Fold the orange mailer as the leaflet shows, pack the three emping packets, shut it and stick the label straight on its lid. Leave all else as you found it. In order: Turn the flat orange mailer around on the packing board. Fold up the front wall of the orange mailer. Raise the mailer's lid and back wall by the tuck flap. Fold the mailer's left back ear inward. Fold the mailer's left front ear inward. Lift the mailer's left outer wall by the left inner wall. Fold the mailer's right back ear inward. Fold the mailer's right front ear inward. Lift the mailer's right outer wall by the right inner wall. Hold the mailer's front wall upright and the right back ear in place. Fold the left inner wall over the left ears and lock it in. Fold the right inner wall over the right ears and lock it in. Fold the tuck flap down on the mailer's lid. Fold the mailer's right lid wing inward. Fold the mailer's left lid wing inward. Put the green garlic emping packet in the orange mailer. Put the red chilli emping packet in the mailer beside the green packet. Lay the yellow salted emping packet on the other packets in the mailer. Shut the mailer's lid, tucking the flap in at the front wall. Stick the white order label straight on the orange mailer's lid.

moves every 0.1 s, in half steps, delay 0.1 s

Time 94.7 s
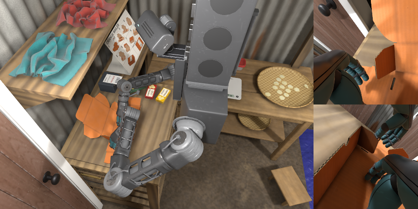C553 R452798444499600499481499402084t515497624i521596625m504597625r488597621e531761511 L448790405504600504575495566051t515486624i521419625m504420625r488419622e461735331

L527514530504504493500t501501500e493498524
L523514521503506495500e496502514
L505504503501502498500t500502500e491486504
L486490480498498503500e486470492
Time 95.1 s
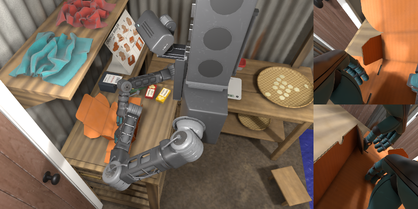C553 R452798444499600498481498402084t515497624i521596625m504597625r488597621e532761511 L453793411508599506576490564051t516485624i521419625m504420625r488419622e459733334

L467478450492502509500e486458464
Rt494504500m498502501 L462474426489514514500e494454440
L473478416494526518500t499501500e506454415
L492484416502532515500t499500500e522456397
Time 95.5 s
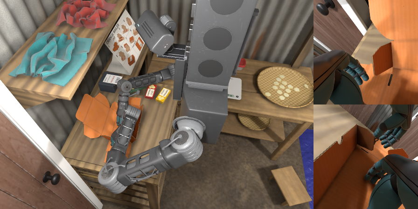C553 R452798444499600498481498402084t515497624i521596625m504597625r488597621e532761511 L446788399500600501580499560052t516487624i521419625m504420625r488419622e458724322

Rm499502501 L498474413504522509500e531454393
L490460408e540450398
L476454404e550448400
L470456405e557448408
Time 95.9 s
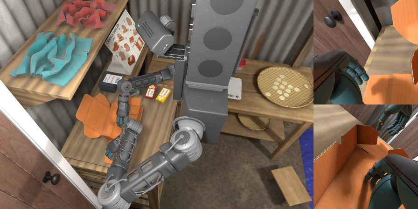C553 R452798444499600499481498402084t515497624i521596625m504597625r488597621e532761511 L444781381494600503587503549052t515487624i521419625m504420625r488419622e467714300

Rt494505500 L479472438
hold
Rm499502502
hold
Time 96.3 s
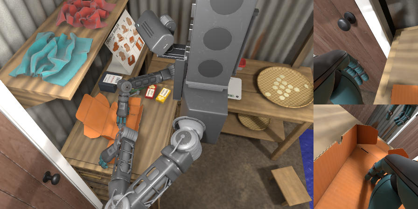C553 R452798444499600499481498402084t515497624i521596625m504597625r488597621e532761511 L440777370494600503587503549052t515487624i521419625m504419625r488419622e472709292

Rt494505501
hold
L502502497
hold
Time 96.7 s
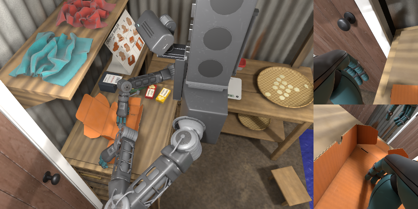C553 R452797444499600499481498402083t515497625i521596625m504596625r488597621e532761511 L440777370494600503587503549052t515487624i521419625m504419625r488419622e472709293

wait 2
Lt500501500i500499500m500501500
Lt500506501i499493501m500510497r500507498
Lt500515501i497484501m500529479r501526487
Rm499501501 Lt500521499i495479498m501534460r502537468
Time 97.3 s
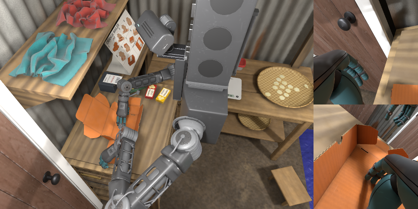C553 R452797444499600499481498402083t515498625i521596625m504596625r488597621e532761511 L440777370495600503587503550057t515494625i520411627m504434618r488430618e472709293

Rt495506499 Lt500518498i495484497m502521461r502530453
Lt500511498m501508476r502514463
Li499497499m501501489r501502479
Lm501501494r500500492
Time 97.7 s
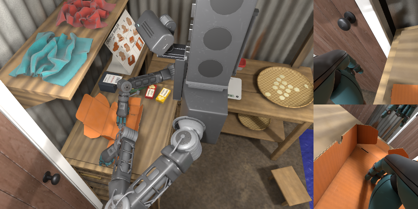C553 R452798444499600499481498402084t515498624i521596625m504597625r488597621e532761511 L440777370494600503587503550071t515512623i515394624m506456579r490460571e472709293

Rm499500502 Lm500500496
Rt495505501 L500504500500512500500t500489502i500511502
L501510503499534502500t500489501i500517498
Rm499499502 L502516504500552504500t500488500i500515496
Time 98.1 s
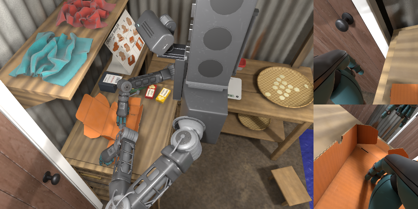C553 R452798444499600499481498402084t515497624i521596625m504596625r488597621e532761511 L440778371494600503592504540057t515503625i515406625m506456574r490460566e474709291

L503520507501564505500t500491497i500513487
L503520507502570504500t500490491i501511485
L503520507501572503500t501487483i500504492
L502520508501572505500t501490488i500500499
